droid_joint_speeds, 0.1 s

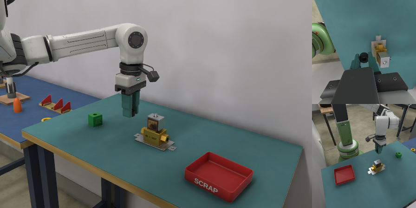R joints -63 65 82 97 -66 -100 -125, 786 100 124, 1 0 -100, 100 10 1, 26. Torso joints 517. Camera 183 -419 460, 76 54 -36, 59 -81 5

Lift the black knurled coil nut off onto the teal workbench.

[-0.19, -0.06, 0.45, -0.02, 0.12, 0.44, 1.55, 0.81, -0.001]
